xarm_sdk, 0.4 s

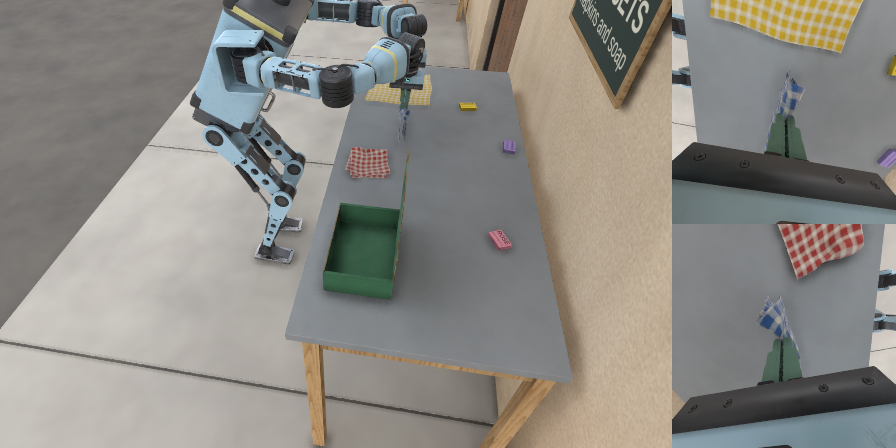R 576 -150 158, 1 1 -100, -100 2 -1, 2. L 582 11 157, 1 0 -100, 100 -1 1, 2. Base. Camera 554 -1558 973, -11 69 -71, 99 15 0
right.set_servo_cartesian([575.9, -150.4, 157.5, -179.4, 0.4, -91.1])
right.set_gripper_position(14)
left.set_servo_cartesian([581.7, 11.3, 156.8, 179.4, -0.1, 89.3])
left.set_gripper_position(13)
base.move(0.0, 0.0, 0.0)

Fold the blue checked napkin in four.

right.set_servo_cartesian([565.6, -151.3, 145.0, -174.1, 0.4, -91.2])
right.set_gripper_position(7)
left.set_servo_cartesian([571.9, 11.2, 144.3, 174.1, 0.0, 89.3])
left.set_gripper_position(0)
base.move(0.0, -0.1, 0.0)
